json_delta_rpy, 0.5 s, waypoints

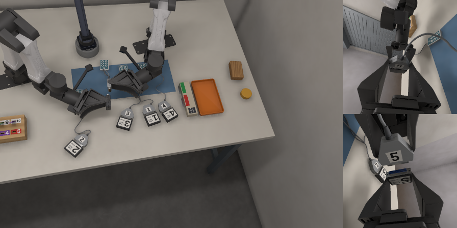R 333 -19 906, 69 71 -12, 22 -4 98, 54. L 274 18 926, 24 -96 -11, -20 6 -98, 52. Camera 887 -165 1984, -35 30 -89, 39 91 15

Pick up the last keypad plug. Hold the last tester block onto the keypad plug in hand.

{"right": {"position": {"x": 3.7, "y": 9.3, "z": -3.9}, "rotation": {"roll": 0.5, "pitch": 0.5, "yaw": 0.5}, "grip": 0.59}, "left": {"position": {"x": 1.5, "y": 0.2, "z": -5.2}, "rotation": {"roll": 0.1, "pitch": 0.5, "yaw": -0.5}, "grip": 0.56}}
